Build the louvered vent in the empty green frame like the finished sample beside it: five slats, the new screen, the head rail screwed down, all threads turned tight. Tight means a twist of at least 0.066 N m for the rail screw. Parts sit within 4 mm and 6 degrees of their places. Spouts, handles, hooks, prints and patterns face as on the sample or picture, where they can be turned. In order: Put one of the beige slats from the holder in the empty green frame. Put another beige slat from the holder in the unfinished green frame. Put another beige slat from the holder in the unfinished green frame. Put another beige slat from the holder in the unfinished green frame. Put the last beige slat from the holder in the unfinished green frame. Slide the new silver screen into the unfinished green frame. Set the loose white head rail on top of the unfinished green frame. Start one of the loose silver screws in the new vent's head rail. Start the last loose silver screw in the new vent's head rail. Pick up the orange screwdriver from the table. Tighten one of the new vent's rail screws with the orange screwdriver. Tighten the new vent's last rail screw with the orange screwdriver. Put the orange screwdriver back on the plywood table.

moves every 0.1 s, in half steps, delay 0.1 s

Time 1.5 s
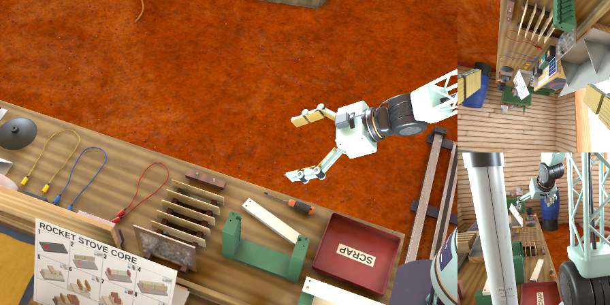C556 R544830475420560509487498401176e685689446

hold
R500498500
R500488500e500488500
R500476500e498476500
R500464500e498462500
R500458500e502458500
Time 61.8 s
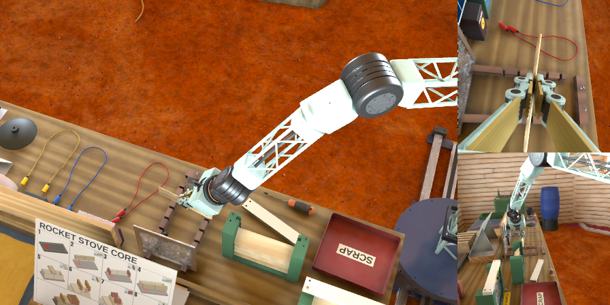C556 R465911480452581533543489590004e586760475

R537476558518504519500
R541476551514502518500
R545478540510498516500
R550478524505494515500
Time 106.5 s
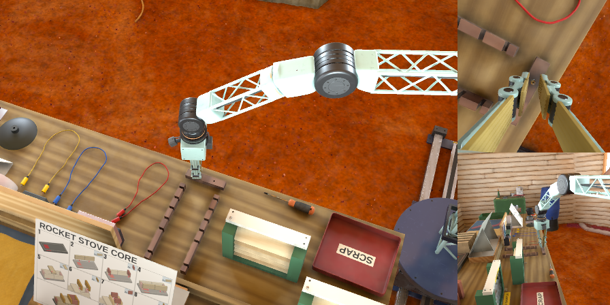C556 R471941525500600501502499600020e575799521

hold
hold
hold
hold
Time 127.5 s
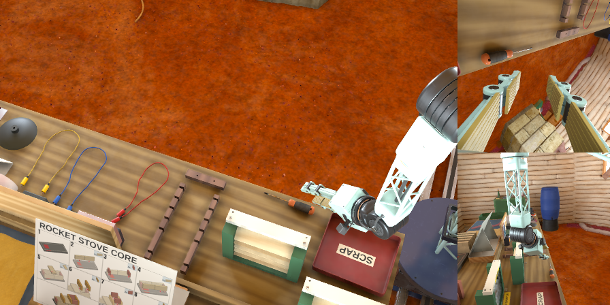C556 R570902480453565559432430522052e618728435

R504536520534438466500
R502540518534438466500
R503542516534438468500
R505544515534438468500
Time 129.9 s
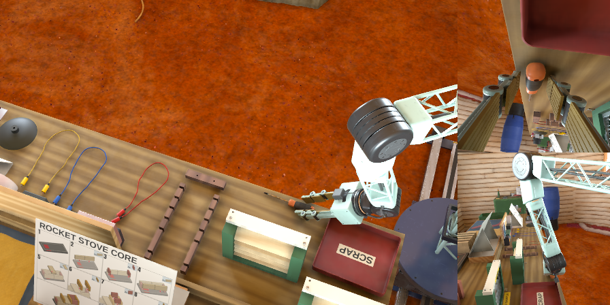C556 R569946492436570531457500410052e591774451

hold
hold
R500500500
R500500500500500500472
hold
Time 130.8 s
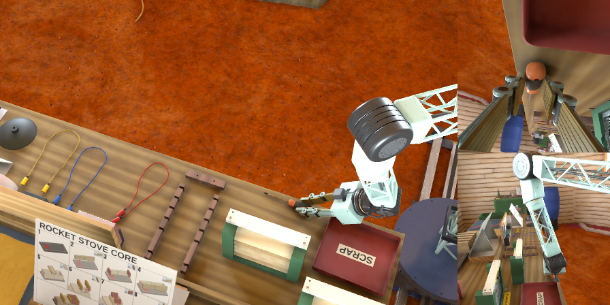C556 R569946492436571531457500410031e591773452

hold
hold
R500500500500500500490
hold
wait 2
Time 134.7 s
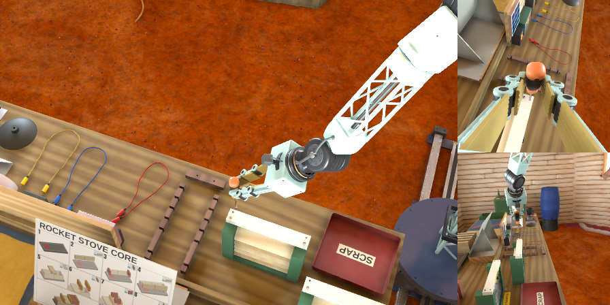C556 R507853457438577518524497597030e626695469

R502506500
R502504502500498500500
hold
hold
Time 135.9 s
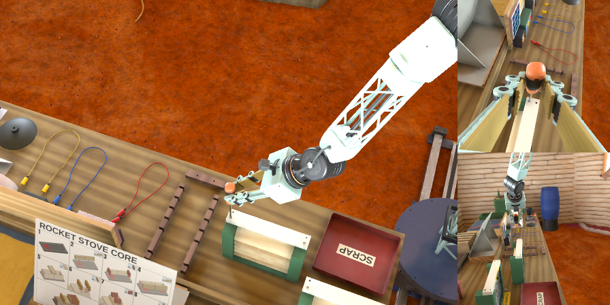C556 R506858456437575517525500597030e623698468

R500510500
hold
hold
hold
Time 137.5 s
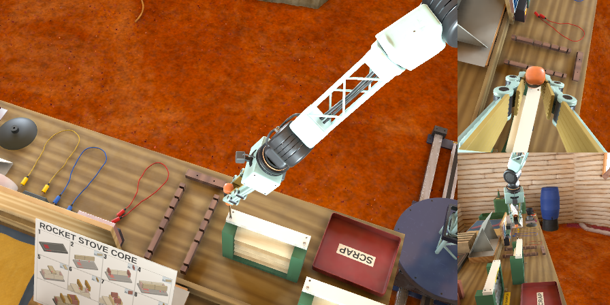C556 R504858456461591510526500597030e618700475

R498508502493500469500
R498508502493500465500
R498508502491498465500
R496510503491498465500
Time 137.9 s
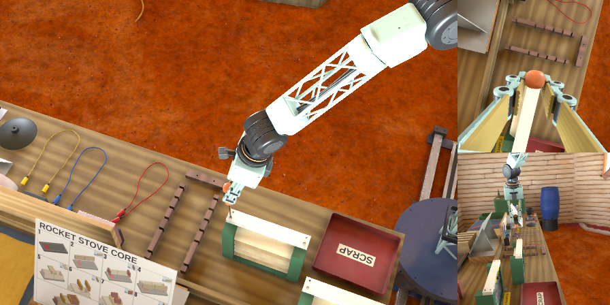C556 R503858456476597506526500597030e612706479

R498510502491500467500
R500510500496500478500
hold
hold
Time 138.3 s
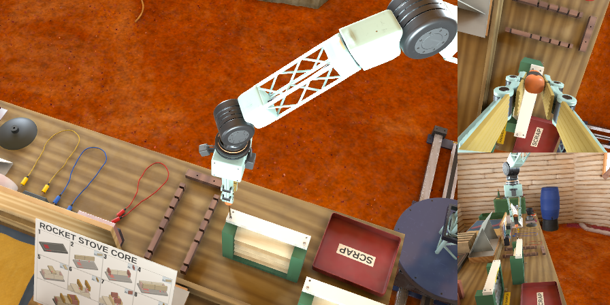C556 R501857457498600501526500597029e604717482

hold
R502512500497534496500
R502512500497566496500
R504512499497582496500
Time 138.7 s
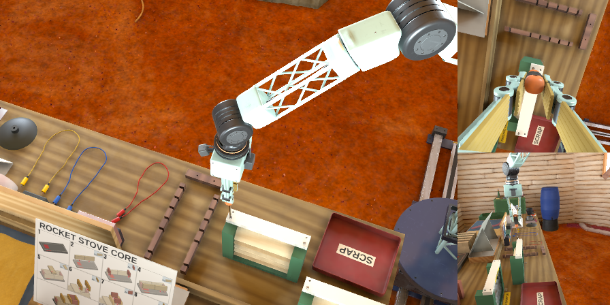C556 R502857457499600501534500594029e604717482

R502512500497582496500
R502512498498582498500
R502512498498582498500
R502512498496584499500
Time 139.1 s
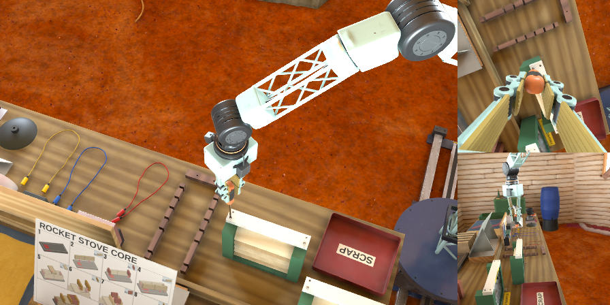C556 R502857457499600501576500565029e603718482

R502512498496584501500
R502512498496582501500
R502512498496582501500
R500512498496584501500
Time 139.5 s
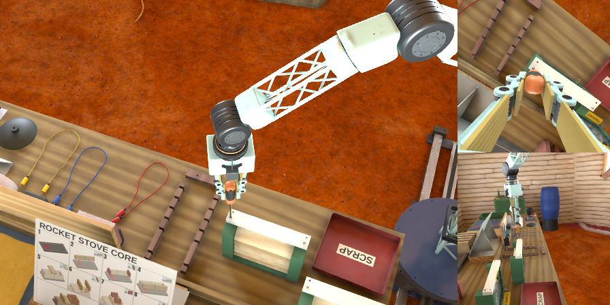C556 R502857457500600502600500502029e603718481

R500512498496584503500
R500512498496582503500
R500512498496582503500
R498512498498584502500
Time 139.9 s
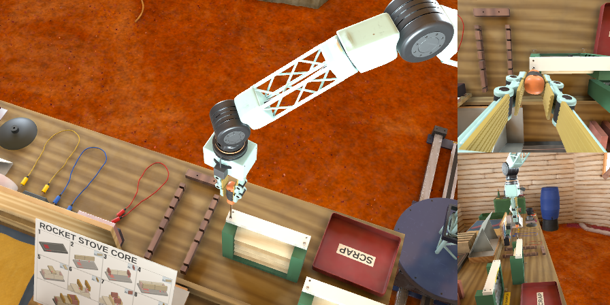C556 R502857457501600501584500445029e603718482

R498512498498568502500
R498512498498536502500
hold
hold
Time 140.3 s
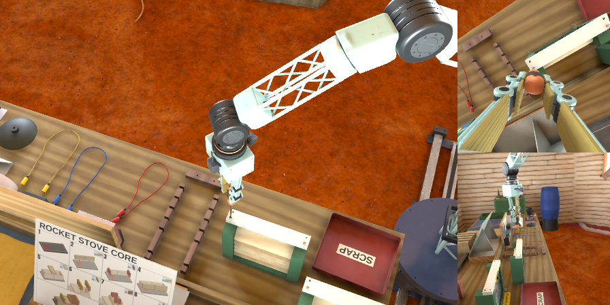C556 R502857457501600501551500414029e603719482

hold
R500502498
R500494498498494502500
R500492498498466502500
R500492498498436502500
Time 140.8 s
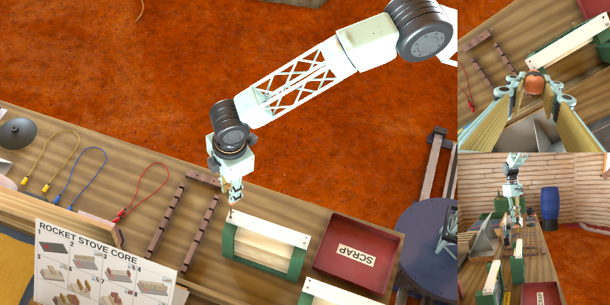C556 R502857457501600501551500414029e603718482

R502498500498420500500
R502500500500418500500
R502500500500420500500
R502498498500420500500
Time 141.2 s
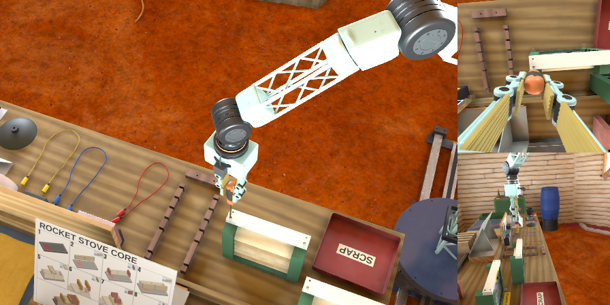C556 R502856456500600500588500452029e604717482

R500498498500418500500
R500500498500418498500
R500500500500418498500
R500500500500418500500
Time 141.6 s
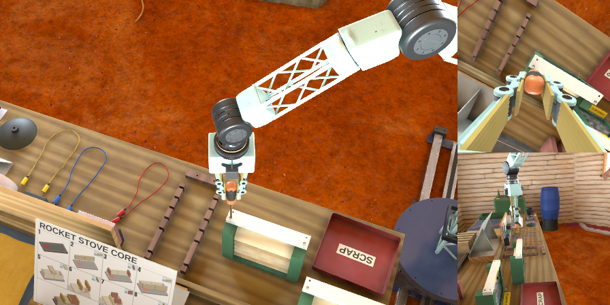C556 R503856456500600500599500510029e604717482

R502500500500418500500
R502498500500418500500
R500500500500418500500
R500500500500416500500
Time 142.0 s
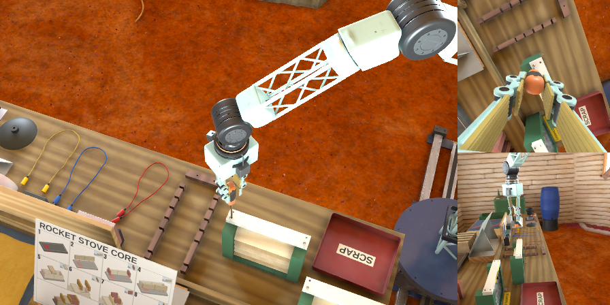C556 R503856456500600500576500565029e604717482

R500500500500416500500
R500500500500418500500
R500498500500418500500
R500500500500418500500
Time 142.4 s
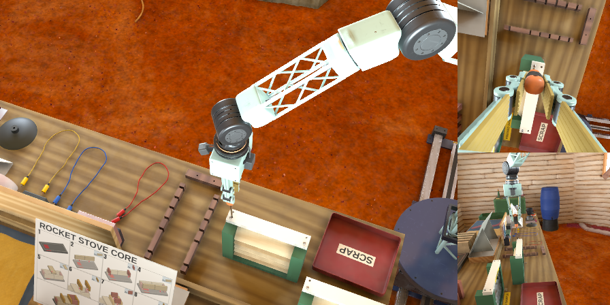C556 R503856456500600500524500597029e604717482

R500500500500418500500
R500500500500418500500
R500498500500418500500
R500498500500418500500
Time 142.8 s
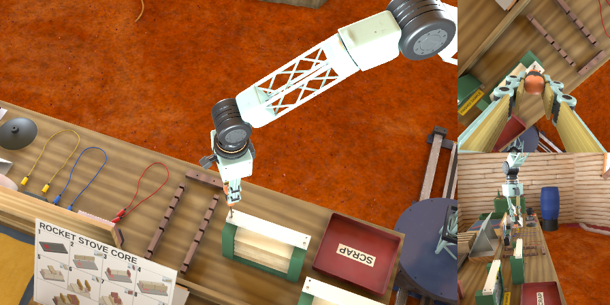C556 R503856456500600500464500593029e604717482

R500500500500418500500
R500500500500418500500
R500500500500418500500
R500500500500418500500
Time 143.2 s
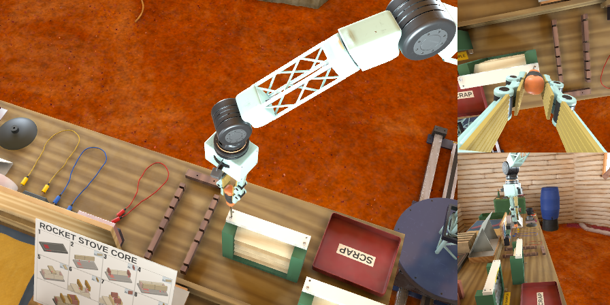C556 R503856456500600500417500556029e604717482

R500500500500416500500
R500500500500416500500
R500498500500418500500
R500500500500418500500
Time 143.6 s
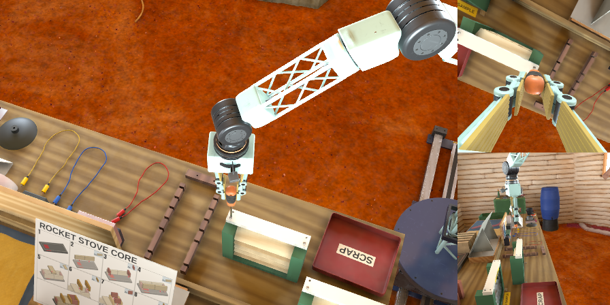C556 R503856456500600500400500498029e604717482

R500500500500420500500
R500500500500446500500
R500498500500478500500
hold
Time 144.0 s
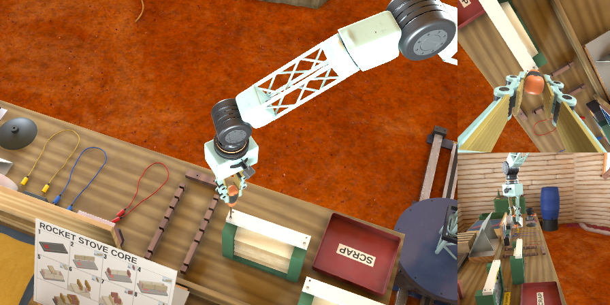C556 R503856456500600500415500448029e604717482

hold
R500500500500498500500
R500502500
R500508500
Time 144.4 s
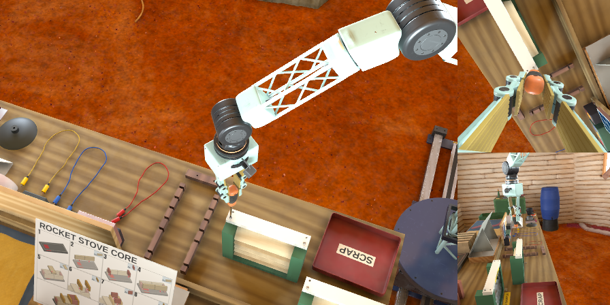C556 R503856456500600500416500446029e604717482

R500514502500506500500
R500510502500534500500
R500508502500564500500
R500508500500580500500
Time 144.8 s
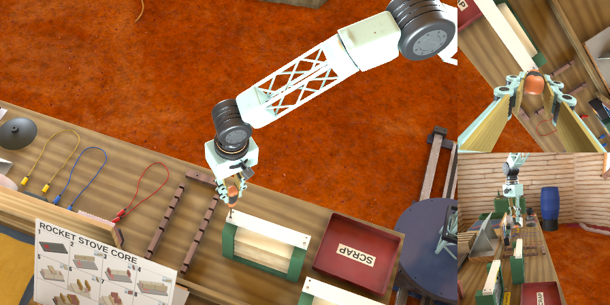C556 R503857456500600500408500460029e604717482

R498508502500584500500
R498508502502584500500
R498508502502584498500
R498508502502584500500
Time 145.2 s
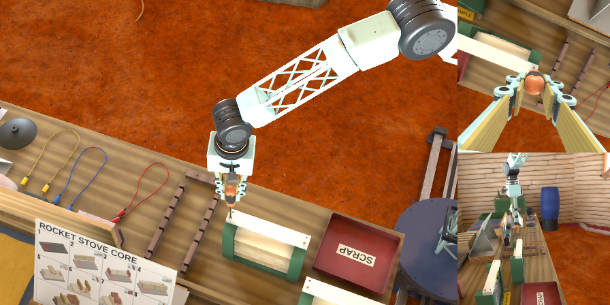C556 R502857456500600500402500519029e604717482

R501508504502584500500
R500508502502584500500
R500508502502584498500
R500508502502584498500
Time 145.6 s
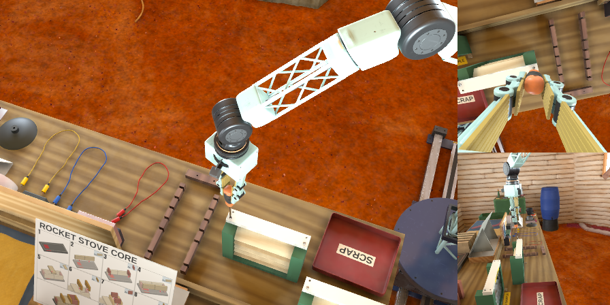C556 R502857456499600499431500572029e604717482

R502508502502584500500
R502508502502584498500
R500508502502584498500
R500508502500584498500
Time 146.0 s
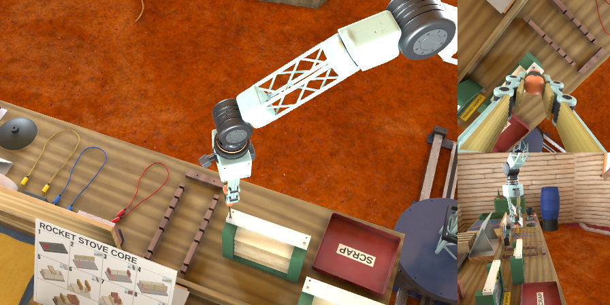C556 R502857456499600500477500597029e604717482

R502508502500584498500
R502508500500584498500
R502508500500584498500
R502508500500584498500
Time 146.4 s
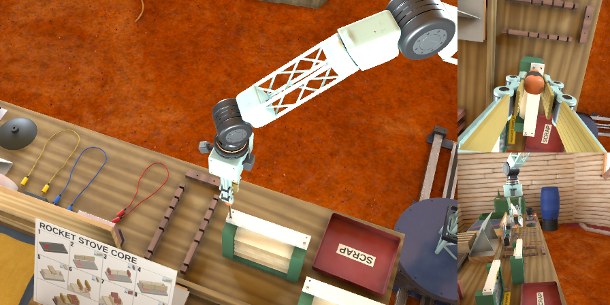C556 R502857457499600500544500590029e604717482

R500508500500584498500
R500508500498584498500
R502508500498584498500
R502508500498584498500
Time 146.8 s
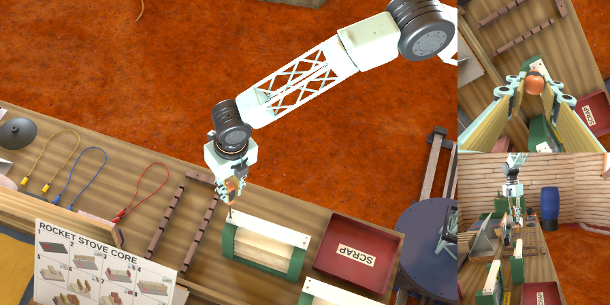C556 R502857457499600501588500548029e603717482

R500508498498584498500
R500508498498584498500
R502508498498582500500
R502508500498582500500
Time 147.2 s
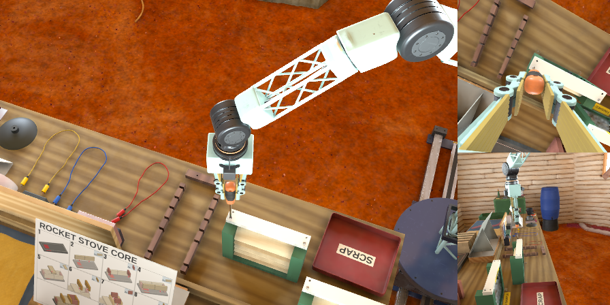C556 R502857457500600501599500489029e603718482

R500508500498584500500
R500508500496584501500
R500508500498584500500
R500508498498582502500
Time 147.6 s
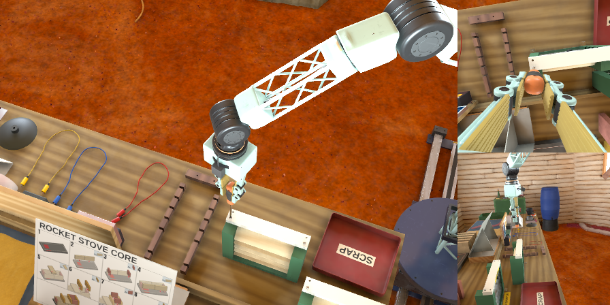C556 R502857457500600501575500434029e603718482

R500508498498556500500
R500508500498524502500
R500508500
hold
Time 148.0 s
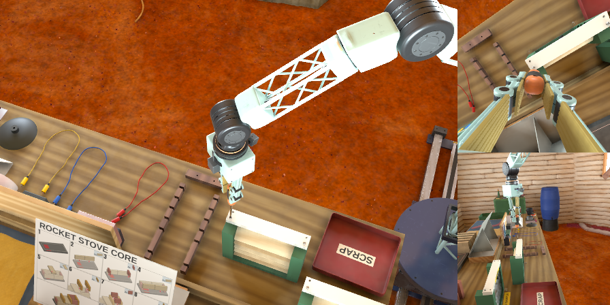C556 R502857457500600501550501413029e603718482

hold
R500502500
R500494500498498502500
R500490498498472500500
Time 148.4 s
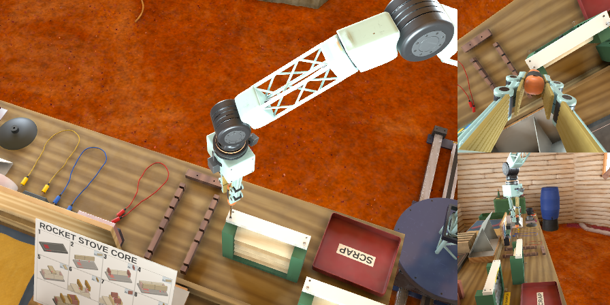C556 R502857457500600501550501413029e603718482

R500492498500440500500
R500498500500422500500
R502500500500418500500
R502498500500418500500
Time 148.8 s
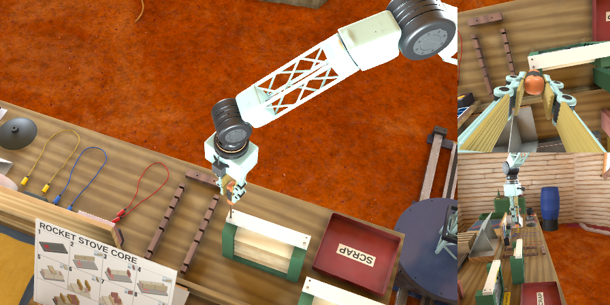C556 R502856456500600500582500443029e604717482

R502498498500420500500
R500500498500418500500
R500500500500418498500
R500500500500418498500
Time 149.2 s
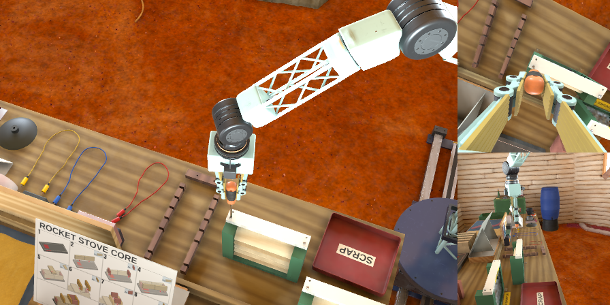C556 R503856456500600500600500500029e604716482

R500500500500418500500
R500500500500418500500
R500500500500418500500
R500500500500418500500
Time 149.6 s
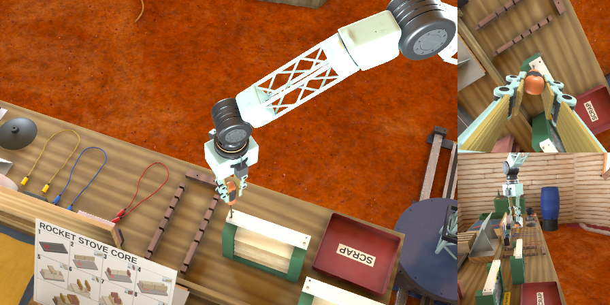C556 R503856456500600500582500557029e604717482

R500500500500418500500
R500498500500418500500
R500498500500418500500
R500500500500418500500
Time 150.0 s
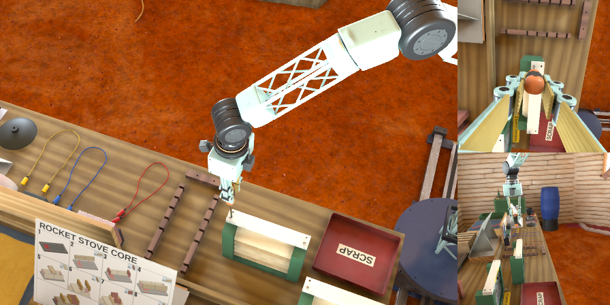C556 R503856456500600500535500594029e604717482

R500500500500418500500
R500500500500418500500
R500500500500416500500
R500500502500416500500
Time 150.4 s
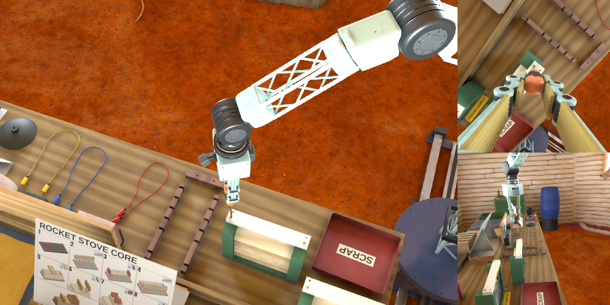C556 R503856456500600500475500597029e604717482

R500500500500418500500
R500498500500418500500
R500498500500418500500
R500500500500418500500
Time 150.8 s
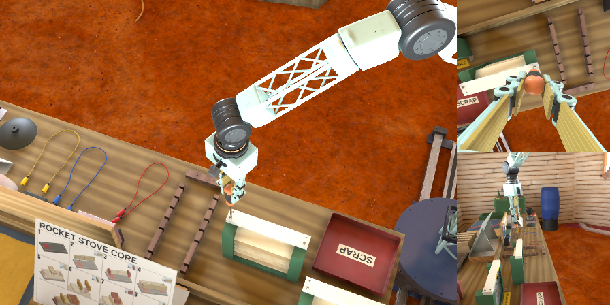C556 R503856456500600500424500565029e604717482

R500500500500418500500
R500500500500418500500
R500498500500418500500
R500500500500418500500
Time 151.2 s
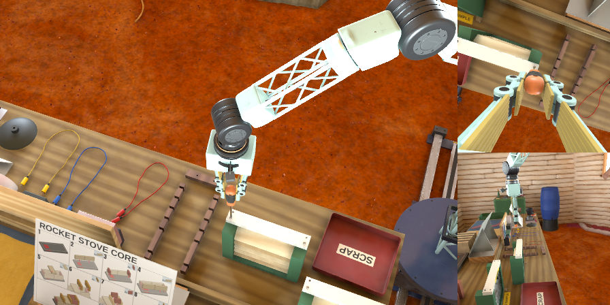C556 R503856456500600500400500510029e604717482

R500500500500418500500
R500500500500418500500
R500498500500438500500
R500500500500470500500
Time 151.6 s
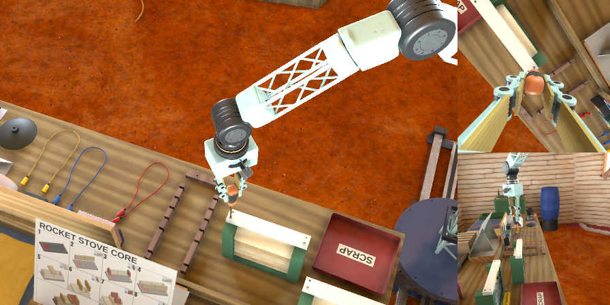C556 R503856456500600500412500452029e604717482

hold
hold
hold
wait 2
R500506500
